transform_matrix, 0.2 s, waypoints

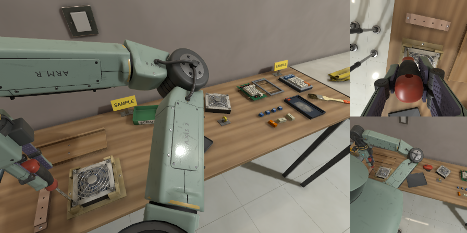R 485 192 210, 0 0 -100, 97 23 0, 31. Base. Head -20 44. Camera 233 -28 539, 68 -25 -70, -34 -94 0
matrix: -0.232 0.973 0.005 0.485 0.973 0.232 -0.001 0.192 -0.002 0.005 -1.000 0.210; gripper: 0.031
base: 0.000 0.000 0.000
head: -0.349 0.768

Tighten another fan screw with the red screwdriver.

matrix: -0.681 0.732 0.005 0.482 0.732 0.681 0.002 0.193 -0.002 0.005 -1.000 0.210; gripper: 0.022
